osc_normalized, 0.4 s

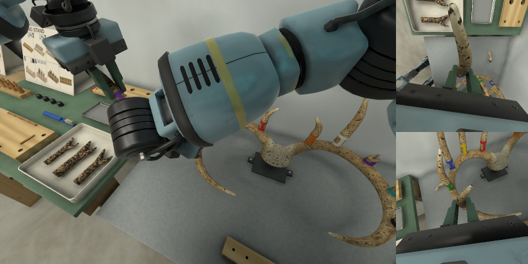R 478 4 225, 56 -40 -73, -59 -81 -1, 18. L 518 187 348, 12 -4 -99, 79 -60 12, 21. Base. Head 0 46. Camera 200 0 538, 70 0 -72, 0 -100 0

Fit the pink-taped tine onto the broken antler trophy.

[0.001, -0.003, -0.064, 0.000, 0.000, 0.000, 0.97, 0.000, 0.000, 0.000, 0.000, 0.000, 0.000, 0.98, 0.000, 0.000, 0.000, 0.000, 0.000]
